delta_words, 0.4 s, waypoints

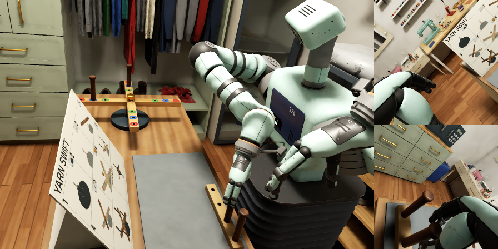R 187 510 543, 0 100 0, -52 0 -86, 30, tips 13 18 105, 20 61 105, 5 60 106. L 199 255 308, 0 100 0, 97 0 24, 81, tips 13 10 103, 18 -89 104, 3 -90 105. Base. Camera 626, 6 50 87, 99 -13 0

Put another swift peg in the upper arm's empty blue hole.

R down 27 tipaway 0 close 14t500509500i500490500m500491500 L right 0 tipaway 0
